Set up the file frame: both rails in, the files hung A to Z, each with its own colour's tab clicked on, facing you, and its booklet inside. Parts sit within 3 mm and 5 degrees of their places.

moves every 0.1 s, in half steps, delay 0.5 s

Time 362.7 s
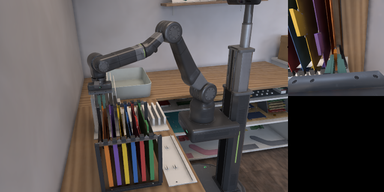C523 R447627514500600500401500483007e532542542

R501506504
R501506504
R500504502
R500502502
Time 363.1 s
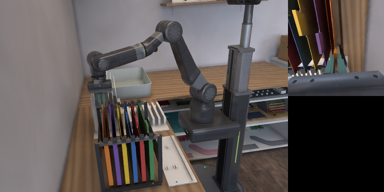C523 R447625514500600500401500483006e532542542

R502502502500500500515
hold
hold
hold
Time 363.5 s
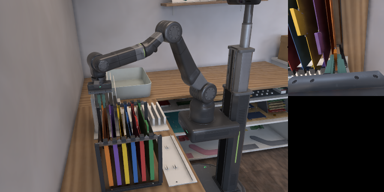C523 R447626514500600500401500483006e532542542

hold
hold
hold
hold
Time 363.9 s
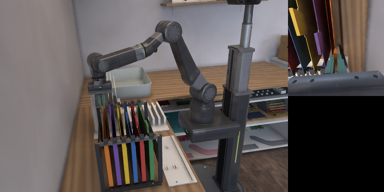C523 R447627514500600500401500483006e532542542

R500484502
R500472502
R502476502
R502490502
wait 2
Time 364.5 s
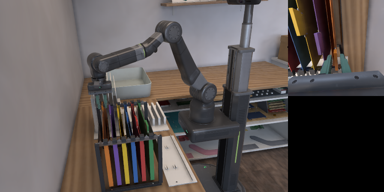C523 R447627514500600500401500483021e532542542

R502494502
R502484502e500484500
R502468502e500468500
R502454502e500458500
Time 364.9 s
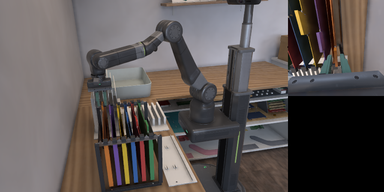C523 R447623514500600500401500483021e533542543

R502444502e500456502
R500448502e500456500
R502454502e498456500
R502458502e498458500
R502458502e500458500
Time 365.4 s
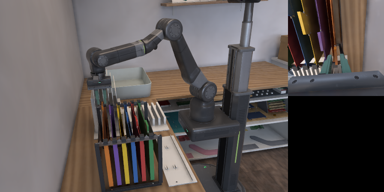C523 R447620514500600500401500483021e533539543

R502456502e500458500
R502458502e498458500
R502468502e498460498
R502484502e496474499
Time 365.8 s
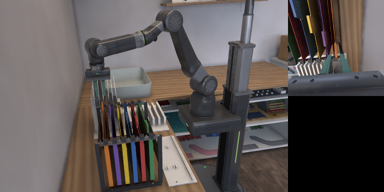C523 R447609514500600500401500483021e533529543

hold
R500498502
hold
hold
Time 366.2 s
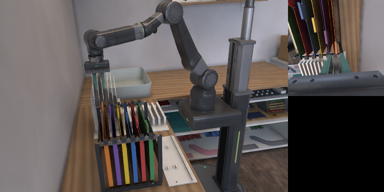C523 R447600514500600500401500483021e533520543

R495488517
R487480535
R475470558
R468464576
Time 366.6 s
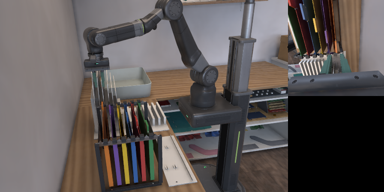C523 R447598514500600500401500483021e532517543

R464462587
R465468591
R467474592
R468478594
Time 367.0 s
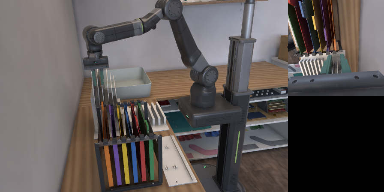C523 R446596517500600500401500483021e532517544

R468482596
R468488596
R470490596
R473492591
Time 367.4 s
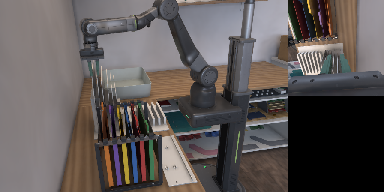C523 R438589534500600500401500483021e528517551

R480494573
R486494552
R495496525
hold
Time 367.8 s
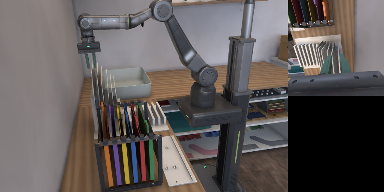C523 R430585557500600500401500483021e521520560

hold
hold
R502498500
R500500510
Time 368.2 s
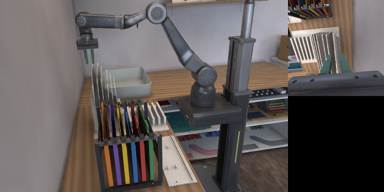C523 R425585570500600500401500483021e518522564

R500502529
R497506556498500502500
R494510583499500504500
R494520585499500504500
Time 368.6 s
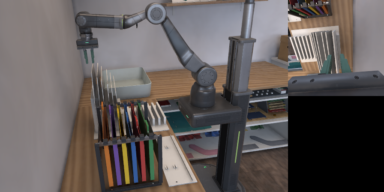C523 R425584571500600500401500483021e518522564

R494534564
R497542537500500502500
R501542514
R504528501
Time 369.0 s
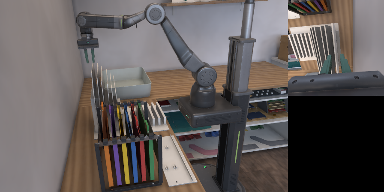C523 R424586582499600499401499483021e516523569

hold
hold
hold
R502498500
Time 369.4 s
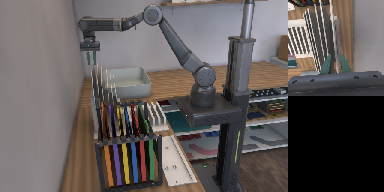C523 R422593591497600499402497483021e515524573

hold
hold
hold
R502498498
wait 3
